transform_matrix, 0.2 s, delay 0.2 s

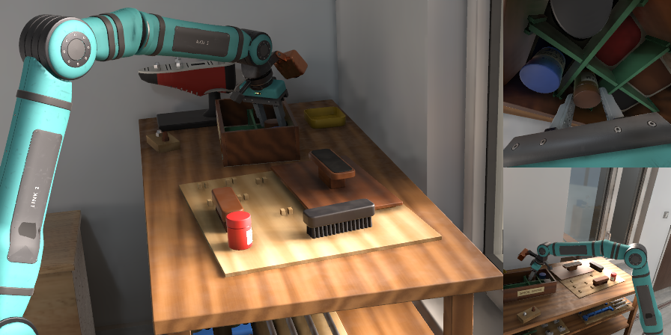R 907 157 869, 33 11 -94, -31 95 0, 46. Base. Camera -363 -1482 1472, 56 76 -33, 79 -61 -7
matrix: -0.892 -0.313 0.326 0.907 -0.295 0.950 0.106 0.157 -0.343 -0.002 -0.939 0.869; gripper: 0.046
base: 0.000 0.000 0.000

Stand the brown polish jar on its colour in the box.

matrix: -0.891 -0.313 0.329 0.908 -0.294 0.950 0.107 0.156 -0.346 -0.001 -0.938 0.868; gripper: 0.061
